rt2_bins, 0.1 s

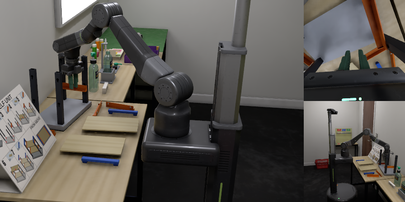R 580 -426 933, -1 0 -100, -50 -87 1, 20. Base. Camera 36 1530 1669, 7 -92 -37, -100 -9 3

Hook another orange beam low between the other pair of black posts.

0 114 127 121 129 129 101 208 128 128 128
